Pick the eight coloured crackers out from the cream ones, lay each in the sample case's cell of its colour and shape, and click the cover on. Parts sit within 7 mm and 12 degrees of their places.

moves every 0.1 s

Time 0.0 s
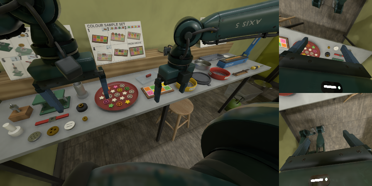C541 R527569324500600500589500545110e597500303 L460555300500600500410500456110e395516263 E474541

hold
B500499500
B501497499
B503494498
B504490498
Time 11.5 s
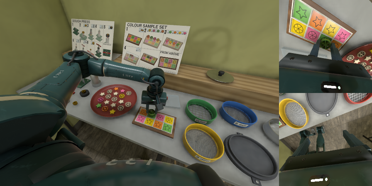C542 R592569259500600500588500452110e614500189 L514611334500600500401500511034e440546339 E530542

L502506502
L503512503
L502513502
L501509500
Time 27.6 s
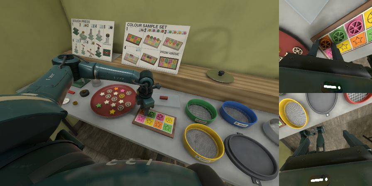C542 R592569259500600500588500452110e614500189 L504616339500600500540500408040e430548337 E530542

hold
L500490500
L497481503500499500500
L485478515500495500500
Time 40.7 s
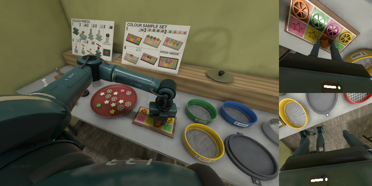C542 R592569259500600500588500452110e614500189 L522614319500600500600500494034e450550340 E530542

L500506500
L500504500500500500506
hold
hold
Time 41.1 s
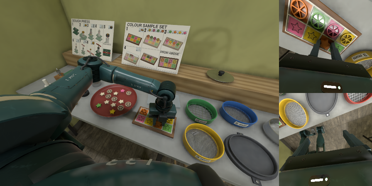C542 R592569259500600500588500452110e614500189 L522616319500600499600500494034e450551339 E530542

L500500500
hold
hold
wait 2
L500490500
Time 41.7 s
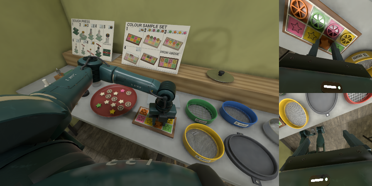C542 R592569259500600500588500452110e614500189 L522616319500600500600500494040e450551339 E530542

L496480501
L479478508500502500500
L459484515500505500500
L445491520500507500500
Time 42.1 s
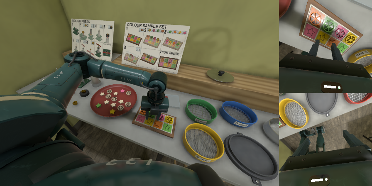C542 R592569259500600500588500452110e614500189 L511608323500600500599500489040e440547339 E530542

L440497521500507500503
L439500521500507500500
L439501521499507501500e440493474
L439500521499508501500e443492469
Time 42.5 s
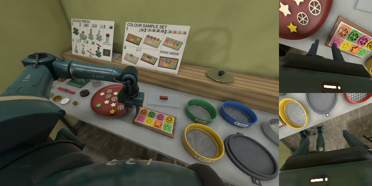C542 R592569259500600500588500452110e614500189 L486608332500600500598500479043e413545330 E530542

L439500521500508501500
L442504520500507500500
L448508518500506501500
L463512513
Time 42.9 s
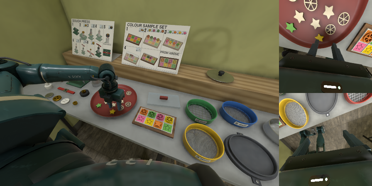C542 R592569259500600500588500452110e614500189 L463610340500600500595500470043e394543316 E530542

L479514507
L491511504
L497505502500500500500
hold
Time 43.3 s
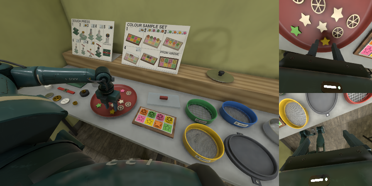C542 R592569259500600500588500452110e614500189 L459614341500600500595500469043e391544313 E530542

hold
L499505499
L497511498
L497513498
L499511500
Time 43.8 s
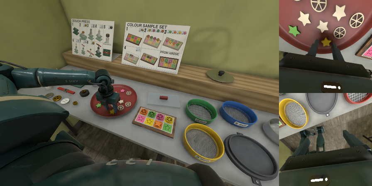C542 R592569259500600500588500452110e614500189 L459617341500600500595500469043e391544312 E530542

L500508500
L501506500
hold
hold
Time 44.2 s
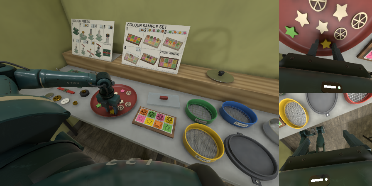C542 R592569259500600500588500452110e614500189 L459620341500600500595500469043e392545313 E530542

hold
L499500500500500500488
hold
L500500500
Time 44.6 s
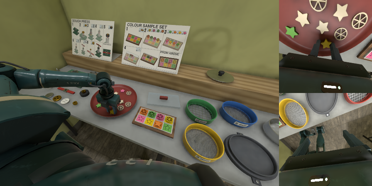C542 R592569259500600500588500452110e614500189 L459620341500600500595500469034e392545313 E530542

hold
hold
hold
L500489500
L503477499
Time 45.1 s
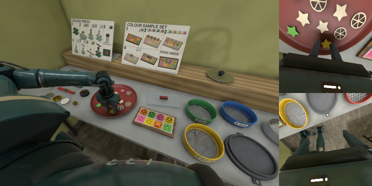C542 R592569259500600500588500452110e614500189 L459618341500600500595500469034e391544313 E530542

L518470495500504500500
L536472489500508500500
L552482484500511500500e533499533
L560493480500513500500e546499539
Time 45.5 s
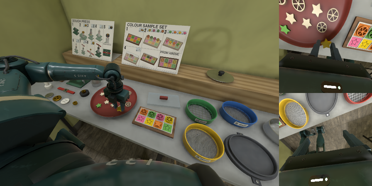C542 R592569259500600500588500452110e614500189 L474607336500600500591500458034e398544320 E530542

L565499478500515500500e556501540
L565501478500515500500e563502536
L563503479500514500500
L557505481500512499500
